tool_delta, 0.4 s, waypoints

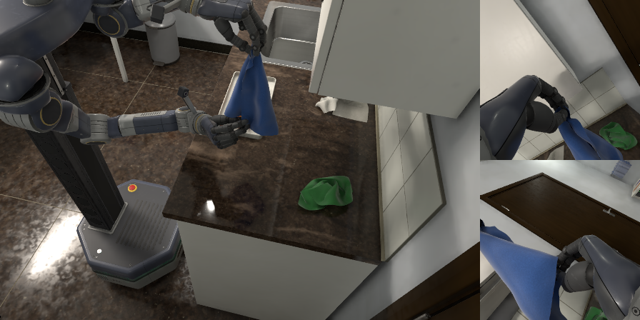R 34 619 612, 93 -35 -7, -15 -22 -96, 0, tips 16 46 121, 23 56 125, 6 54 124, -10 43 56, -22 41 51. L 42 411 624, 55 82 -17, -79 57 23, 0, tips 16 -44 122, 23 -54 125, 7 -55 125, -10 -43 56, -22 -42 51. Base. Camera 1761, 3 79 62, 100 -3 0

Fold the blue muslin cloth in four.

R503523491525492499501t500508497i499493498m500495498r500500500l500500500 L495509504498503500500t501491497i499506498m499506497r500500500l500500500 B500500500
